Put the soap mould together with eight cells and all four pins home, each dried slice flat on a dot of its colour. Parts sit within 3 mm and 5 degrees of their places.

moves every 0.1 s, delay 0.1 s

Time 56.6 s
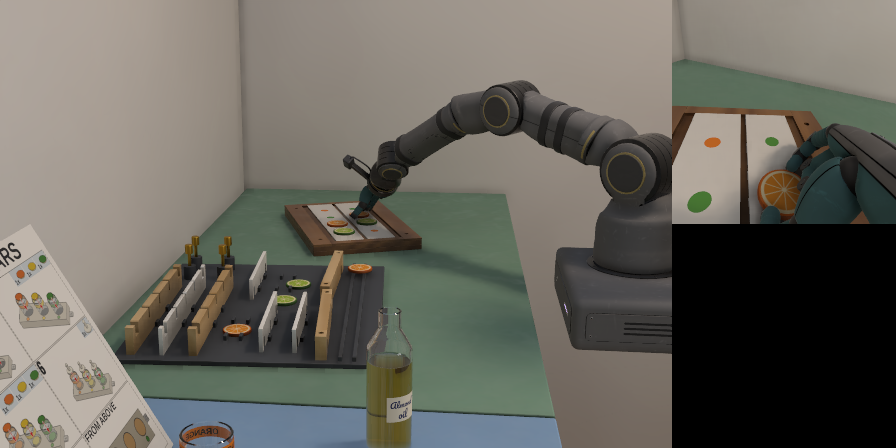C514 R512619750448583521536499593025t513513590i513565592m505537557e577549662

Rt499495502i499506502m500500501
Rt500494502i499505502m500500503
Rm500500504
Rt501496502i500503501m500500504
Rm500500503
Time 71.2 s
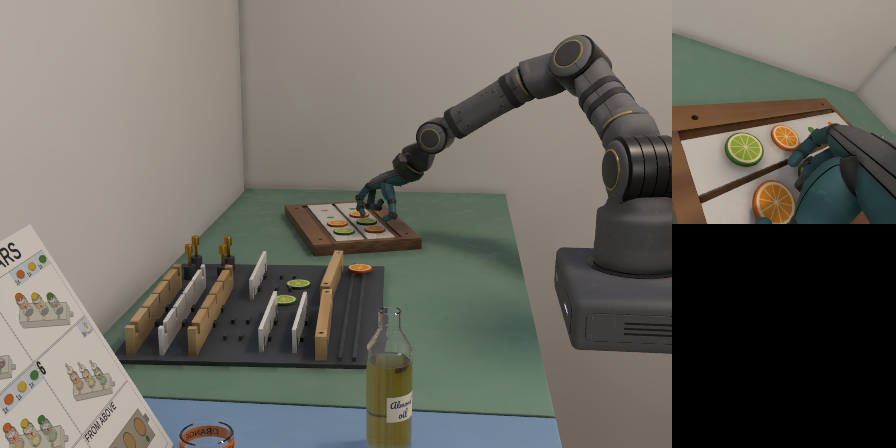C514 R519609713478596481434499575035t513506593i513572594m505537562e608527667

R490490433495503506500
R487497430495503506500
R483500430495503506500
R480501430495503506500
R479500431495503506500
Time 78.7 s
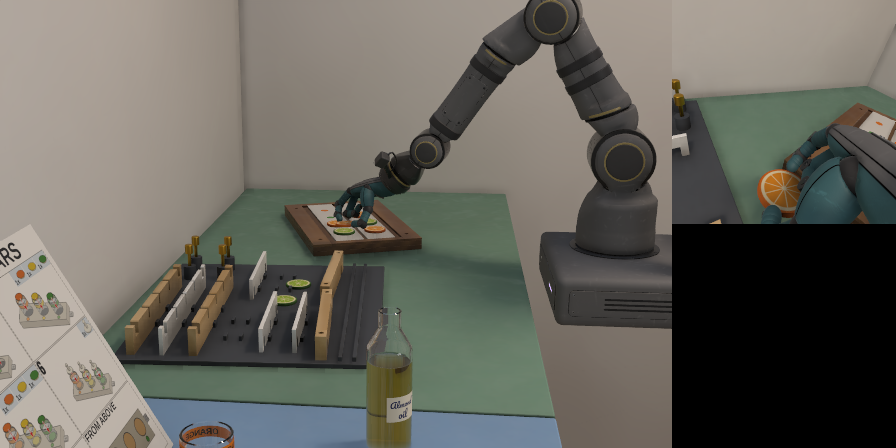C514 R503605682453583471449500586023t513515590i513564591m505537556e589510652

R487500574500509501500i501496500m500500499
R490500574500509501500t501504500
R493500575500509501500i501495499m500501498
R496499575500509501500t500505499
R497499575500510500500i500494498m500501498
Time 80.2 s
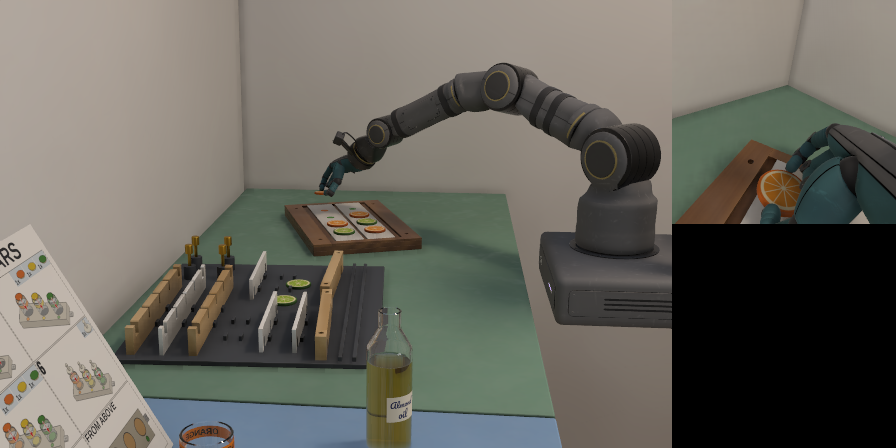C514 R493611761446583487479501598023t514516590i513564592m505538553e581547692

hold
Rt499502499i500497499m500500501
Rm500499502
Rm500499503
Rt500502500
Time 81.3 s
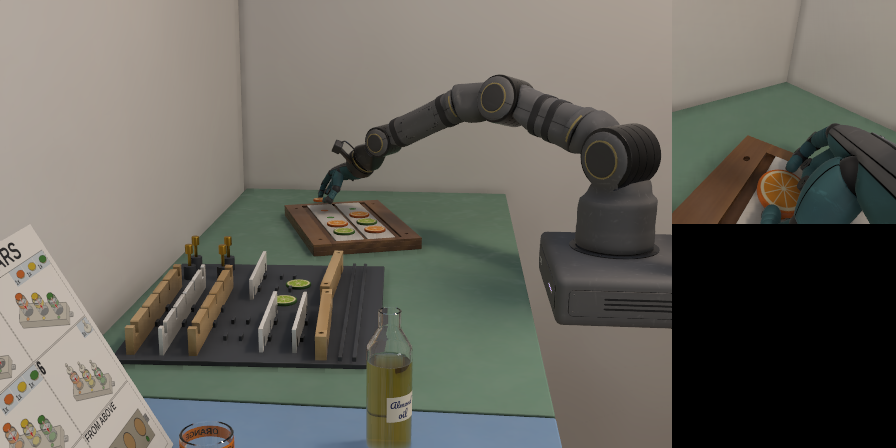C514 R492614762445583488480500598023t513515590i513564592m505537557e580550692

hold
R501506499
R503512498
R503516498
R502515499t500502500i500498500
R501511500t500501500i500499500
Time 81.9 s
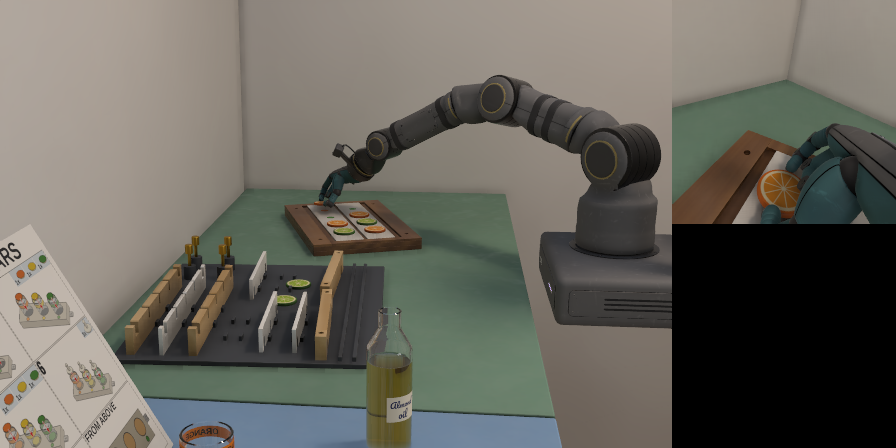C514 R493617761445583488479500598023t513515591i513564592m505537557e580551693

Rt500499500i500501500
Rt500498500i500501500
Rt499498500i499502500
Rt499497500i499503500
Rt499495501i499507501m500500501
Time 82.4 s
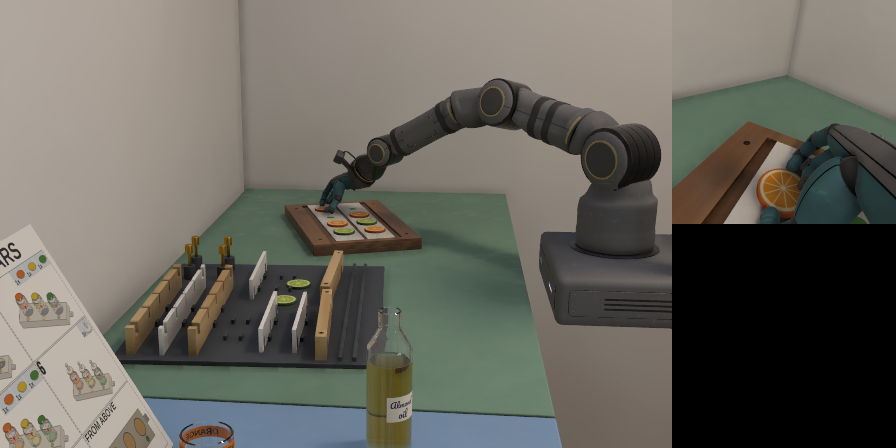C514 R493619761445583488480500598026t513513591i513565592m505537557e580552693

Rt500494502i499508502m500500503
Rt501495502i500507502m500499504
Rt501496502i500505502m500499504
Rt501497501i500504502
hold
hold
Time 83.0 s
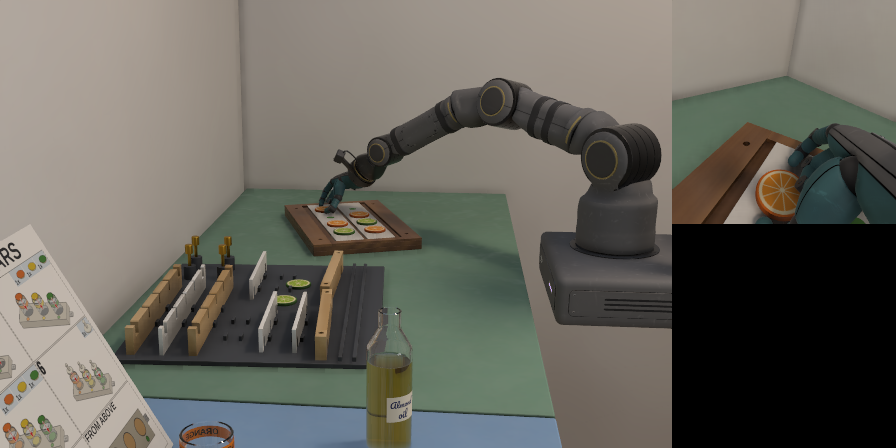C514 R493619761445583489480500598037t514505593i513573594m505536562e580551693

R499491498t499501500i499502501
R499481494t499502500
R497471479i499501500
R496467462500499500500i500498499
R495472446500496500500i501497499
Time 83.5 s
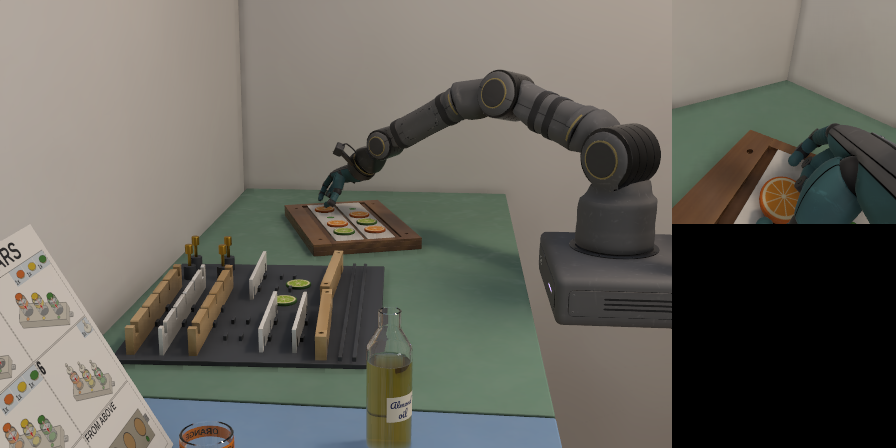C514 R493612757445583488479500598036t513507593i512574595m505536562e580543689

R494479437500494500500
R494488432500491500500i500499499
R493493429500490499500
R493497427500491499500
R493498427500491499500
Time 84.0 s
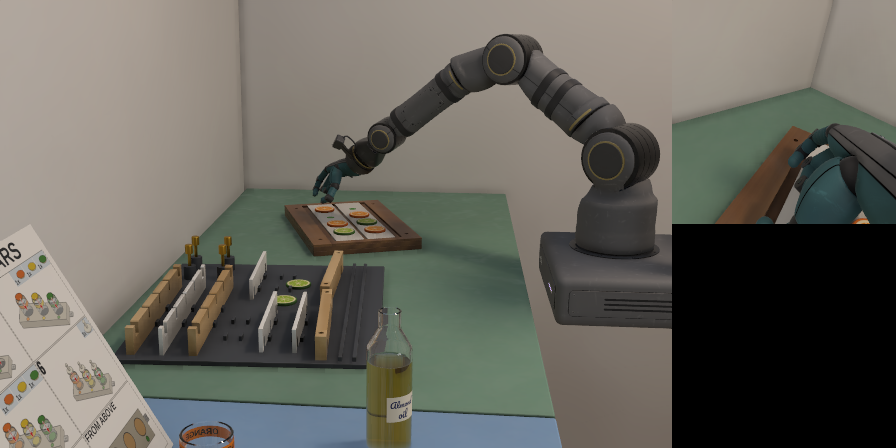C514 R490607731447583484470499595035t513507593i513572593m505536562e579527676

R493499427500492500500
R493499428500492500500
R493500428500493500500
R493500428500493499500
R493500428500493499500
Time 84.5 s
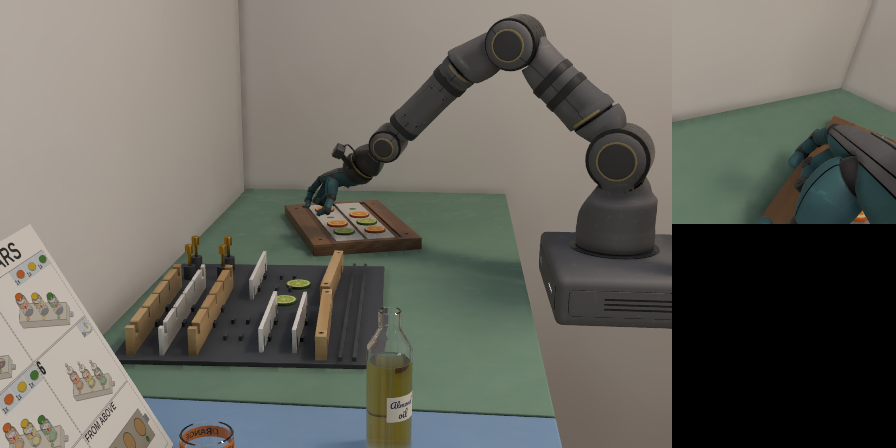C514 R488606703448583478460499592035t513507593i513572593m505536562e577520659

R493500428500493499500e497492452
R493499428500492500500e499495452
R493500428500492500500
R493500428500492500500
R493501428500491500500
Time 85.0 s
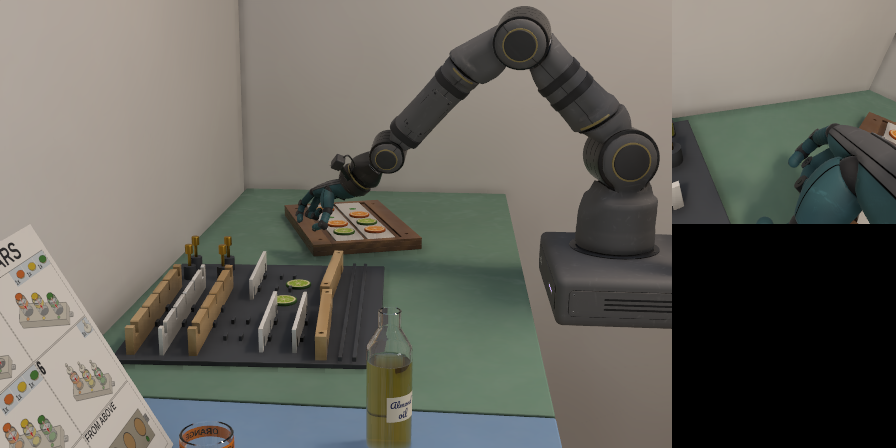C514 R486606674451583473451499587035t513507593i513572593m505536562e577518640

R493503428500491500500
R493506430500490500500
R493512434
R494517442
R496521459
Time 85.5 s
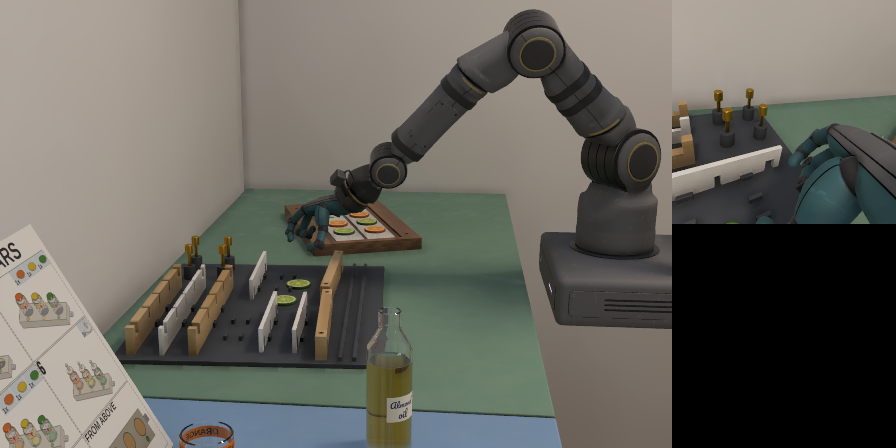C514 R483609648454583469442499581035t513507593i513572593m505536562e577520625

R498522476
R499517491
hold
hold
hold
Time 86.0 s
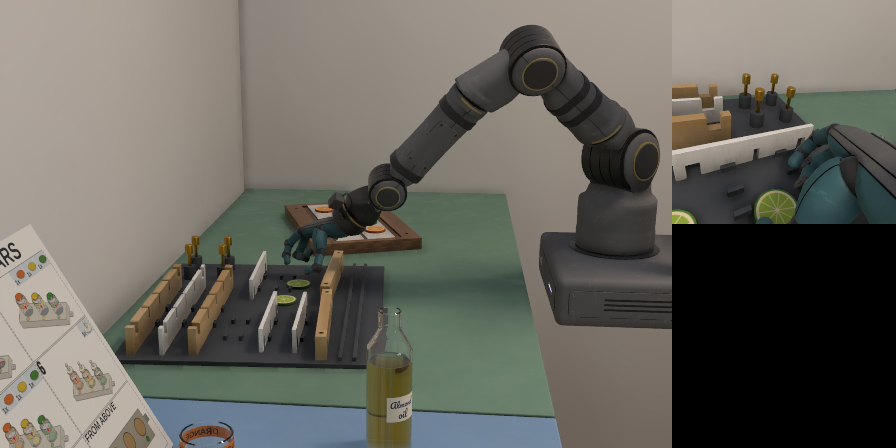C514 R482615641454583468442499581035t513507593i513572593m505536562e576525619

hold
hold
hold
hold
R500500502
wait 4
R500505500500502499500
R500510499499504499500
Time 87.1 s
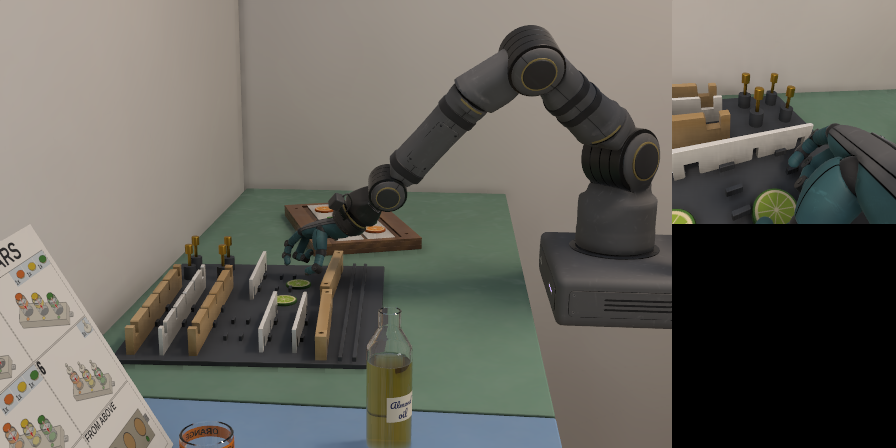C514 R483616642454583468442499581035t513507593i513572593m505536562e575525619

R499515499499505499500
R500516500
R500517501
R500515500
R500511500
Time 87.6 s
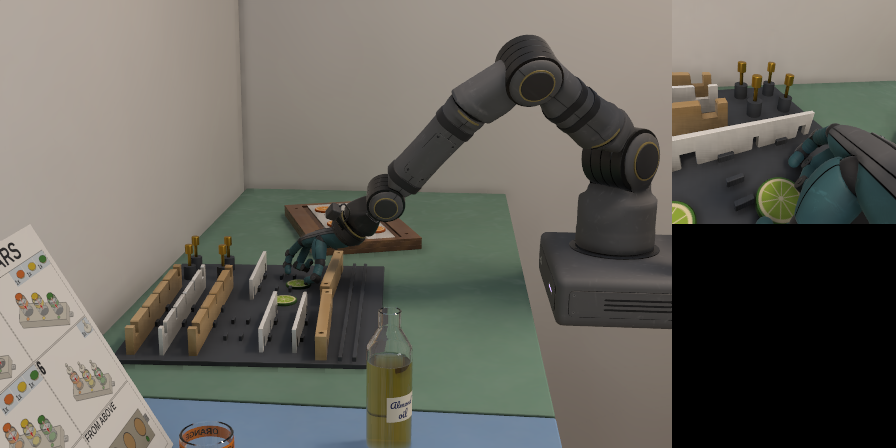C514 R482621641454583470446500584035t513507593i513572593m505536562e573530616

hold
R500503501
Rt500502498i500496498
Rt499506497i500494498
Rt499506498
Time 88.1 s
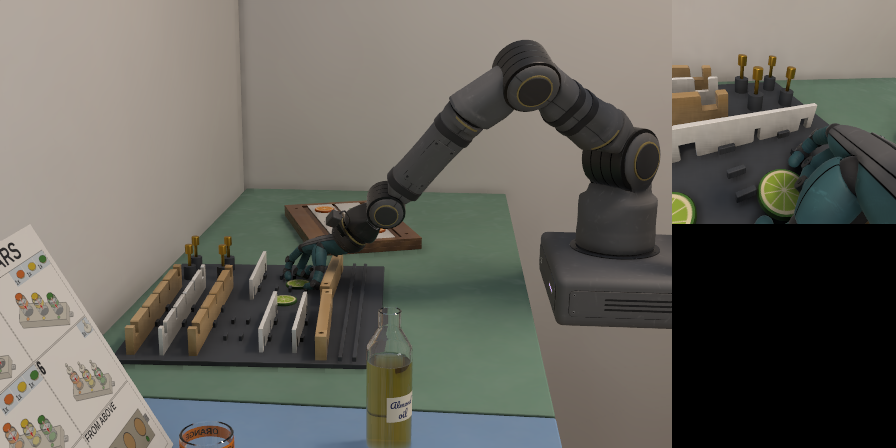C514 R482623641454583470445500584033t514508592i513570592m505536562e573531616

Ri500495500
Rt500505500i500495500
Ri501495500
Rt499500500i500499500
Rt500502499i500498499
Rt500503499i500497499m500500498
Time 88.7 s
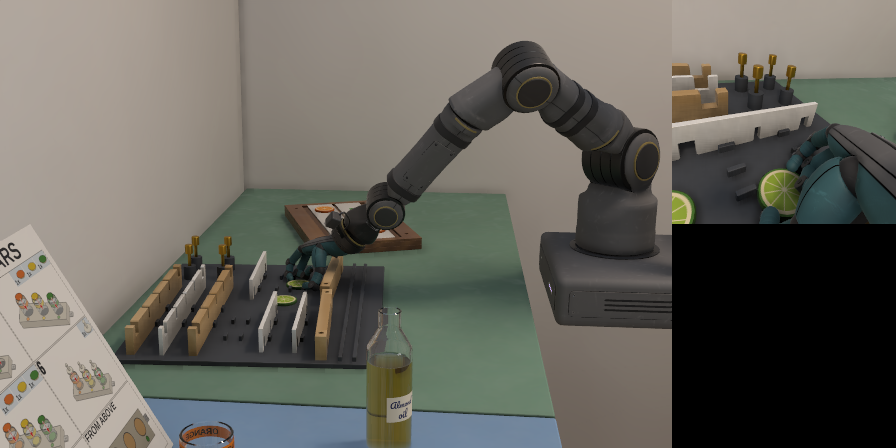C514 R482623641454583470446500584024t513514590i513564591m505536561e572531616

Rt500504499i500496499m500500497
hold
Rt500502500i500497500m500500497
Ri500498500
Rm500501498
hold
R500500501
R500496501
R500491501
R500483501
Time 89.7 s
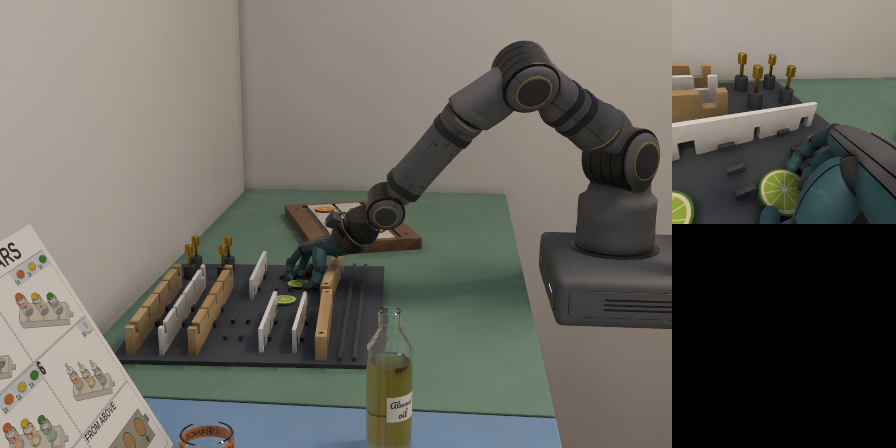C514 R482623641454583470446500584024t514514591i513564591m505537557e573530616

R500476502
R501465506
R503457513500501500500
R506459530500503500500
R511469548500507500500
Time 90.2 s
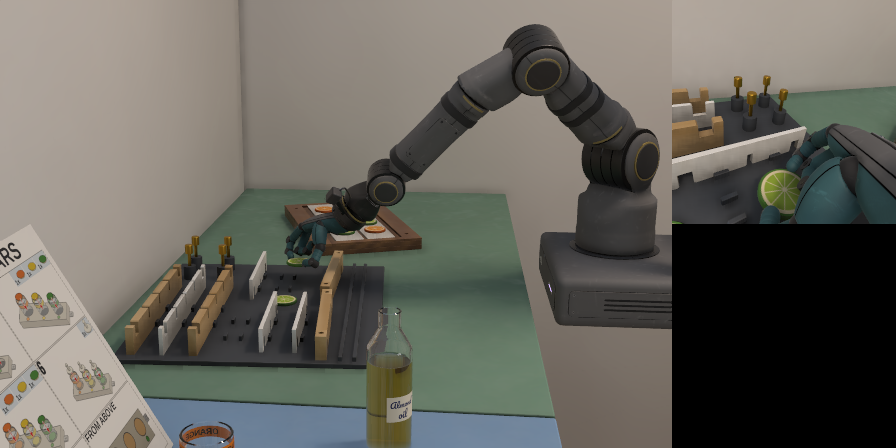C514 R483610645453583470446500584024t513514591i513564591m505537557e578522619

R514481562500512500500
R516489569500517500500
R516494571500519500500
R517498572500519500500
R517499574500518500500
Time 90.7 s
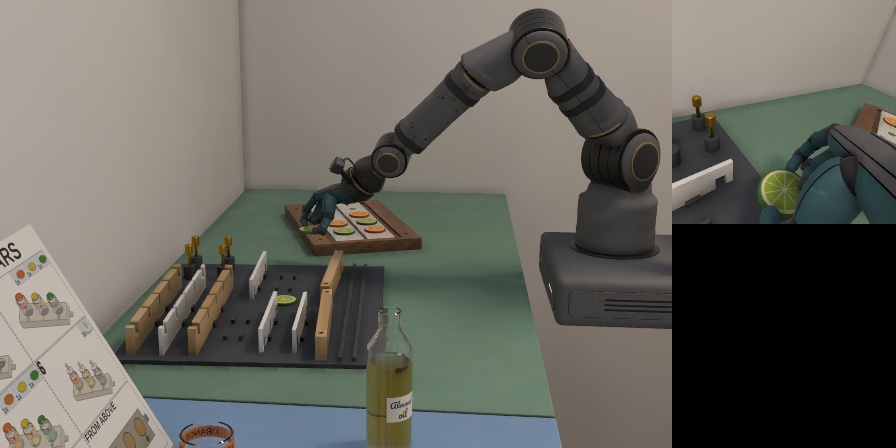C514 R488605670448583480464500593024t513514591i513564591m505537557e578519626

R517500575500518500500
R517500574500517500500
R517500574500517500500
R516499574500516500500
R517500574500516500500
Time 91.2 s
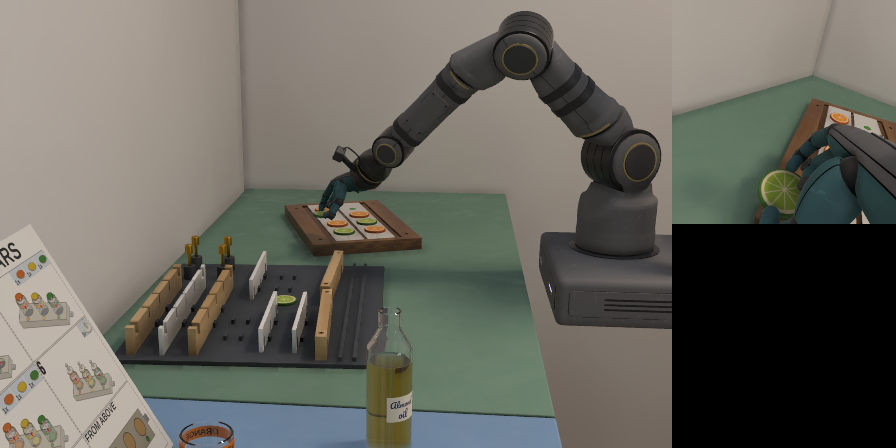C514 R495605699445583492486500599024t513514591i513564591m505537557e574521636

R516500574501516500500
R517500573501516500500
R517500573501517500500
R516499573500517501500
R516500572500519501500e486523531
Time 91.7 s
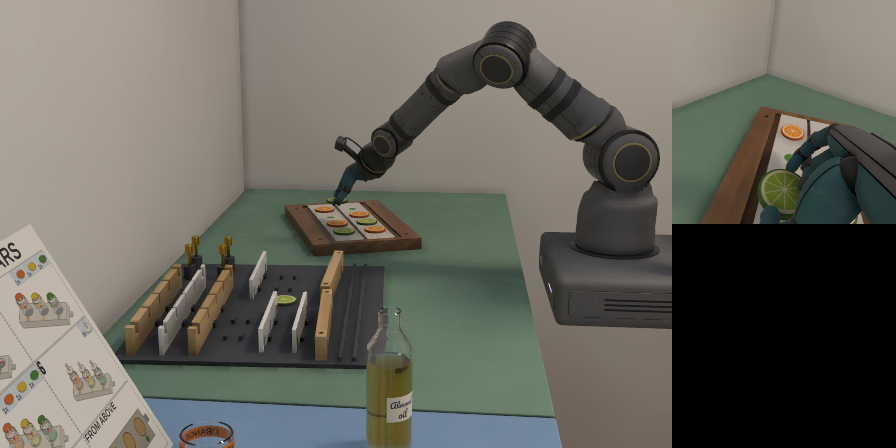C514 R501605728445583504508500600024t513514591i513564591m505537557e569526647

R516501570500520501500e484528529
R515503566500521500500t500503499i501496499e483534526
R514506561501520500500e484537525
R513511558501514500500t500504499i501495499m500500499
R512516555m500500498
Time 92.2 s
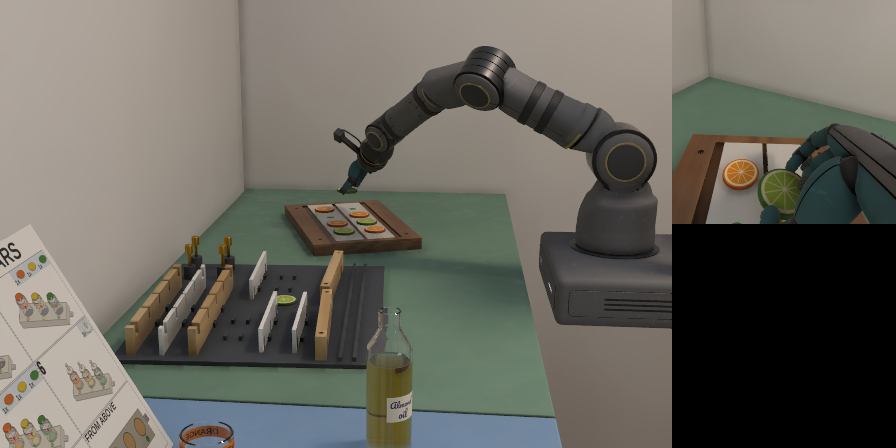C514 R506606754448583518533500594023t514515590i514564591m505537556e563538659

R510520544t500505499i501494498
R507521530500501500500m500500498
R504516515m500501498
Ri500496499
Rt500503500i500497500
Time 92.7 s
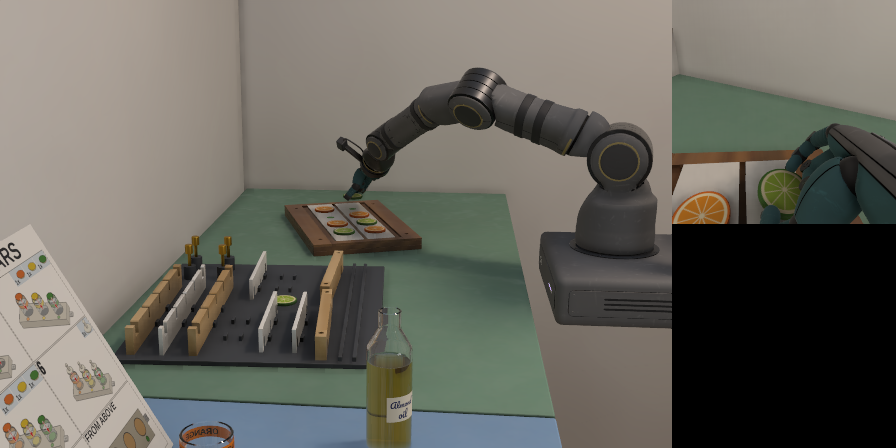C514 R509613766448583520536500593023t513515591i514563591m505538553e563546669

Rt500502500i500498500m500499502
Rm500499503
Rt500502499
Rm500500502
hold
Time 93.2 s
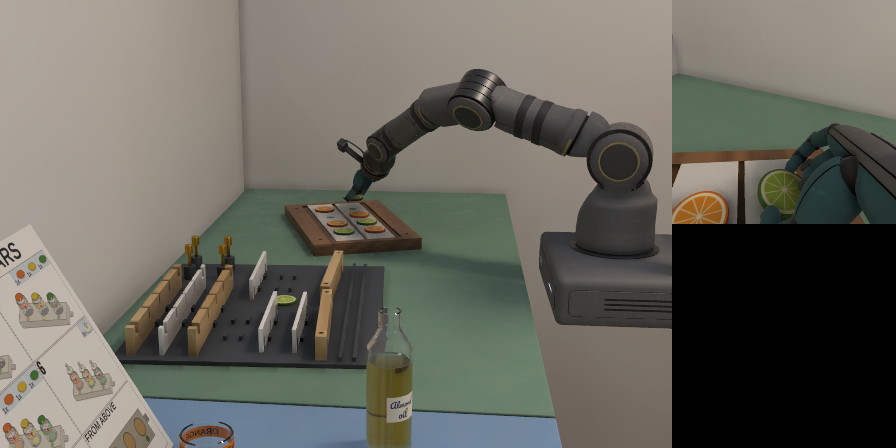C514 R509613766448583520536500593023t513515591i514563592m505537556e563546669

hold
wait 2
R499506499
R499512499
R499517499
R499516499
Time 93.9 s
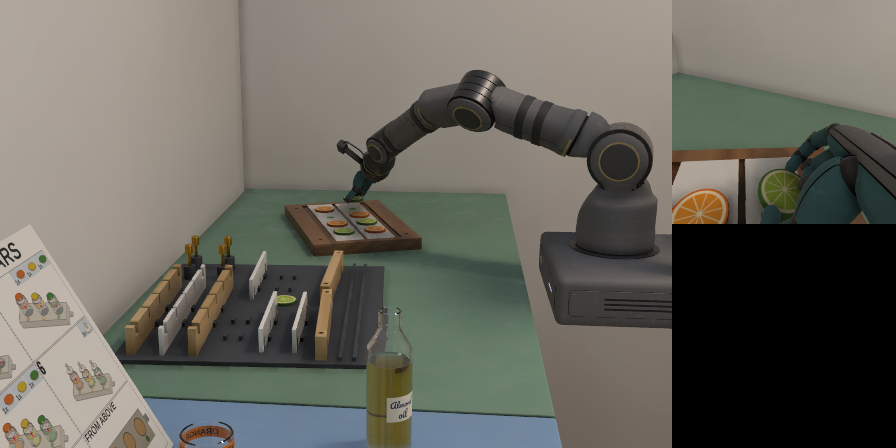C514 R509616766448583520536500593023t513515591i514564592m505537557e563548669

Rt500501500i500499500
R500505500t500499500i500501500
Rt500498500
Ri500502500
Rt499497500i500503500
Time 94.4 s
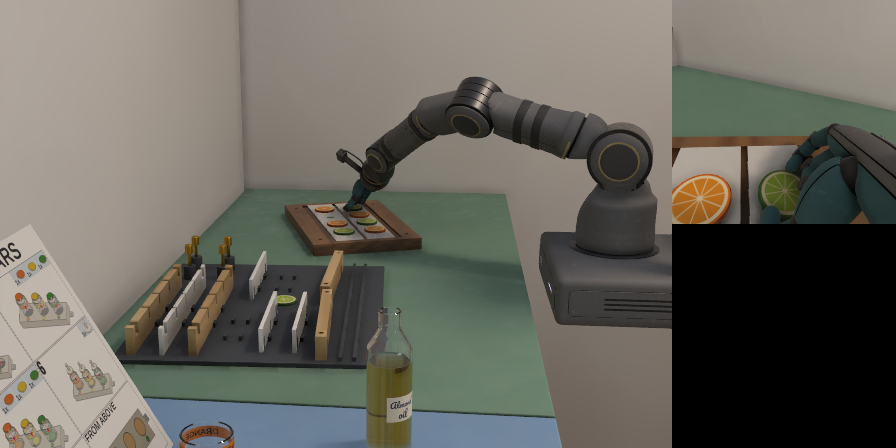C514 R509619765448583520536500593025t513514591i514564592m505537557e562550669

R500500500t499495502i499507502m500500502
Rt499494502m500500504
Rt500496502
Rt500497501m500500503
Rt501498501i500502501m500500502
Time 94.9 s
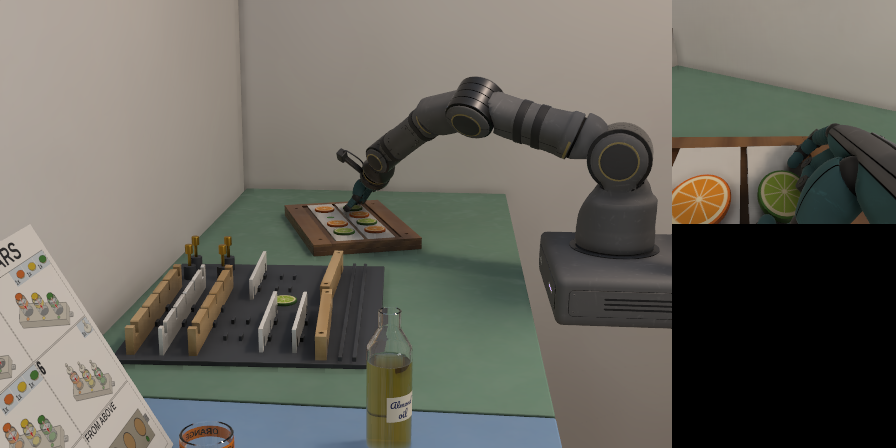C514 R509619765448583520536500593034t513507593i513571593m505537561e562550669

hold
Ri499502500
hold
Rt500499500
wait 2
R500490499
R499478495i500501501
R495468480t499501500i500500501
R492466463500499500500i500499500
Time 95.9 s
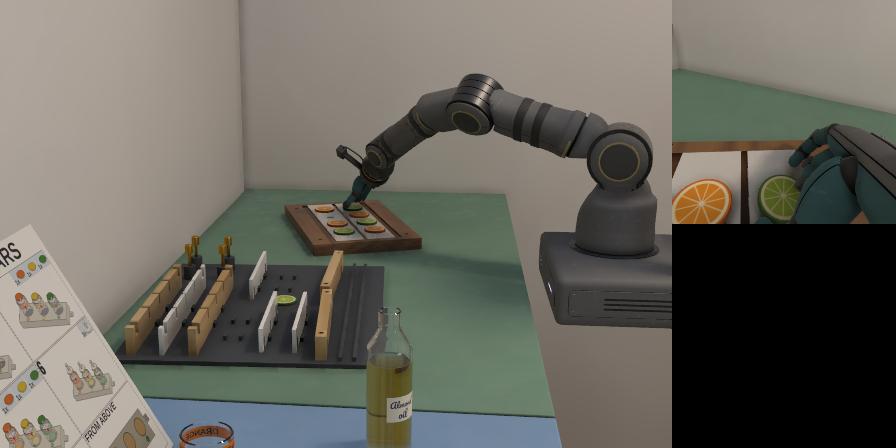C514 R508614764448583520536500593036t514506593i512573594m505537562e563546667

R489473452500494500500
R489482448500489500500
R489490448500482500500
R488494445500478500500
R487497440500477500500
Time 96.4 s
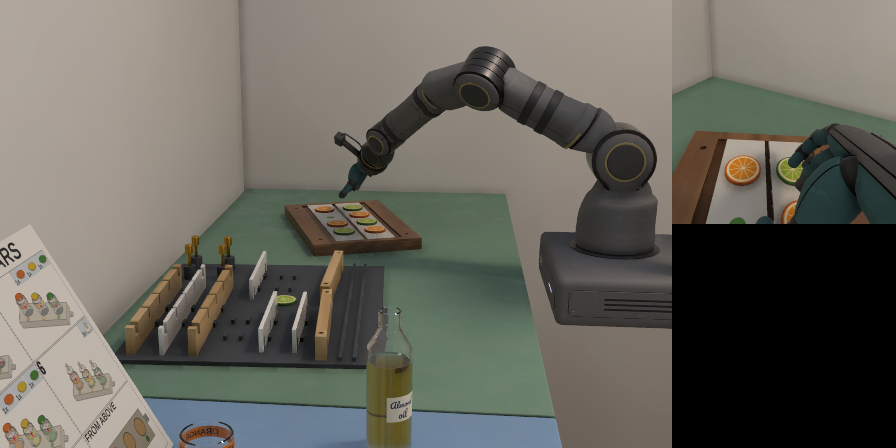C514 R504607745445583512521500598035t513507593i512572594m505537562e565533656

R485498433500477500500
R484499429500478500500
R483499427500479500500
R484500427499479500500
R484500427499480499500
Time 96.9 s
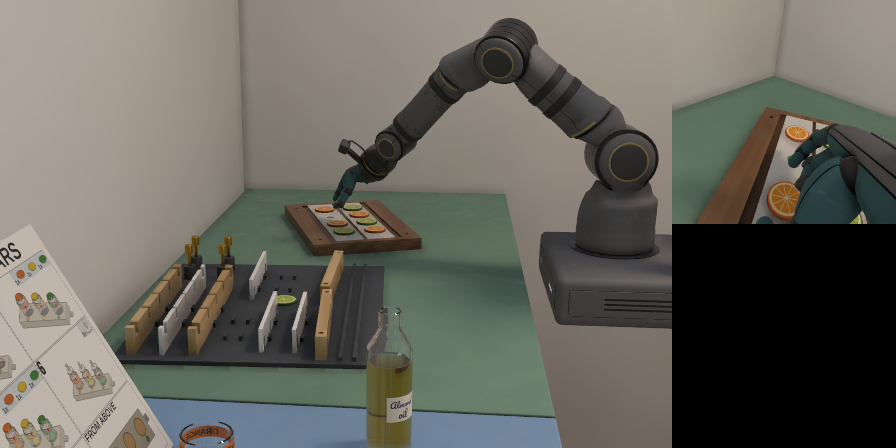C514 R498606717444583496492499600035t513507593i512572594m505537562e572522648

R484500427499480499500
R483499427500480500500
R483500427500480500500
R483500427500479500500
R484500427499480500500
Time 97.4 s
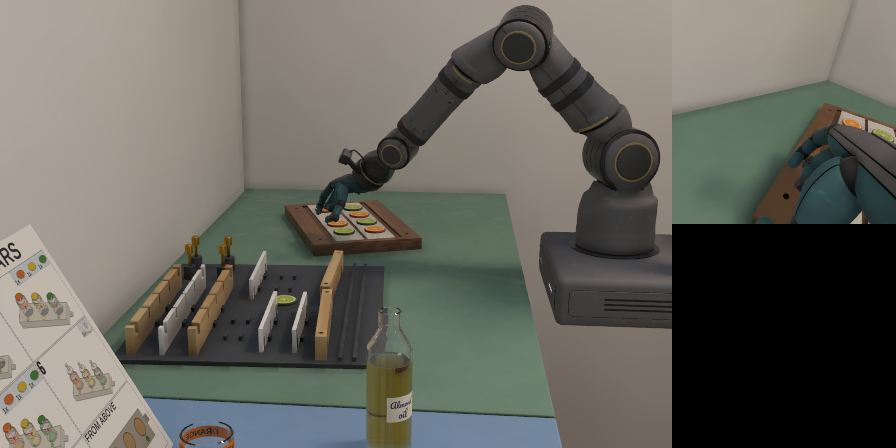C514 R492606688447583482466499594035t513507593i512572594m505537562e577517641

R483499427499480500500
R484499428499480500500
R483500427500479500500
R483500427500479500500
R483500428500479500500
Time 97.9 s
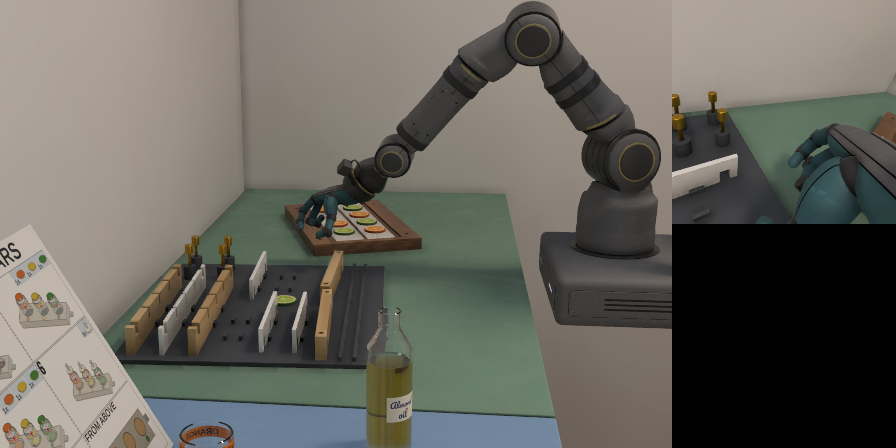C514 R486606660454583468442499581035t513507593i512572594m505537562e579516637

R484501432500477500500
R485502438500476500500
R486502444500477500500
R487504447499479500500
R488509447499486500500
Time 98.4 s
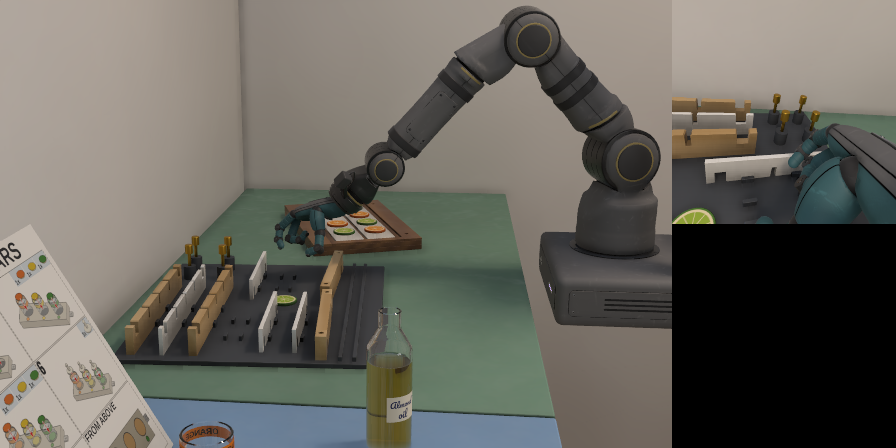C514 R481607635466583457420499560035t513507593i512572594m505537562e577517639

R488516448
R491521459
R495523475
R498517490
hold
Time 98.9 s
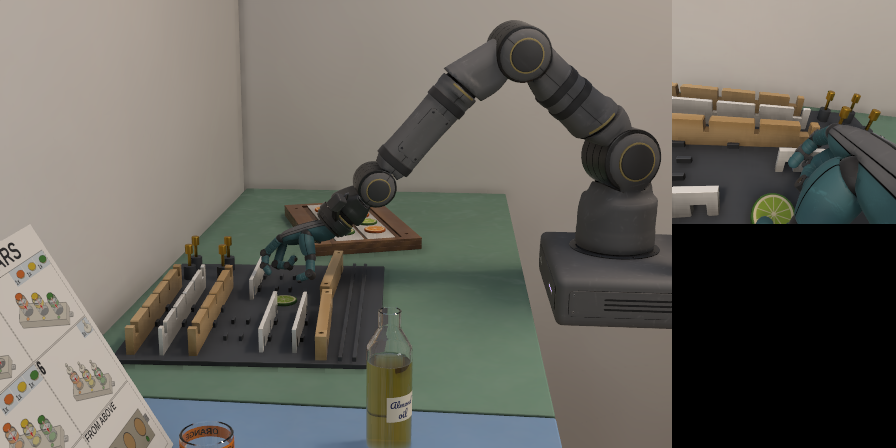C514 R478614620469583454416500555035t513507593i512572594m505537562e572523632

hold
hold
R500500501
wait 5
R500500501
hold
hold
R500506501e497504497
R500512501500499499500e495507496
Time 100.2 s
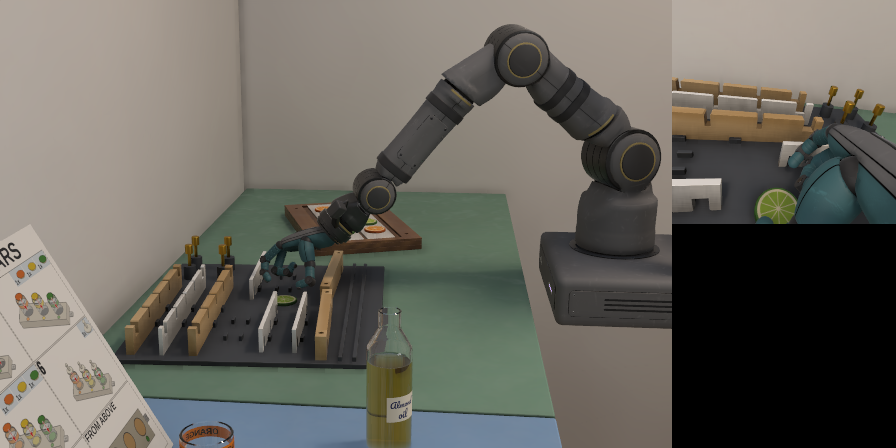C514 R478615620469583454416499555035t513507593i512572594m505537562e572524632

R500517501e493510496
R500518502e492510497
R500516501500500500500e493510498
R500514501
hold
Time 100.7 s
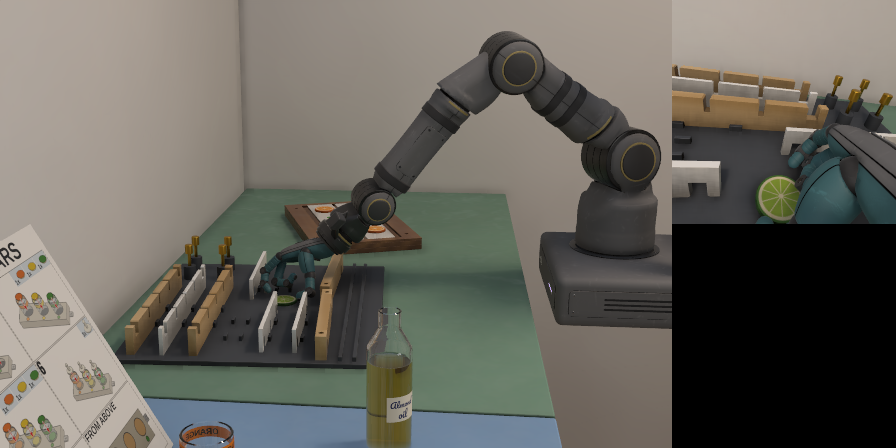C514 R478622620470583454416500554035t513507593i512572594m505537562e569528630

R500505501
Rt501500500
Rt499502499i500497498
Rt499506498i500495498
hold
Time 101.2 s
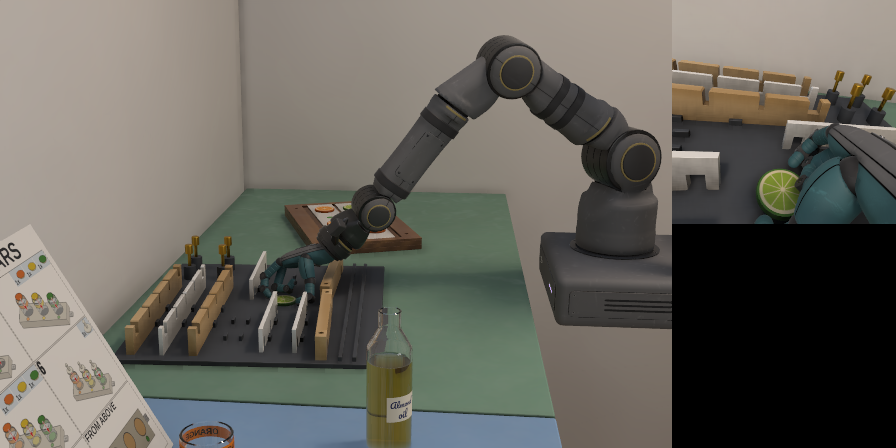C514 R478623620470583454416500554032t514509592i513569592m505537562e568528630

Ri501496500
Rt500504499i501495500
Rt500505499
hold
Rt500501500
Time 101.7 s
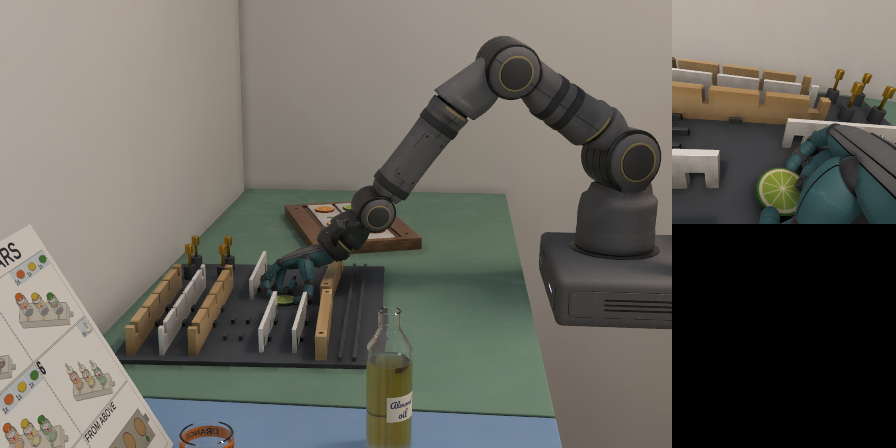C514 R478623620470583454416500554024t513514590i514565592m505537562e568529630

Rt500502500i500496499m500500498
Rm500500497
Rt500503499i500496499
Rt500504499m500500497
Ri501496499
Rt500502500m500500497
Ri500497500
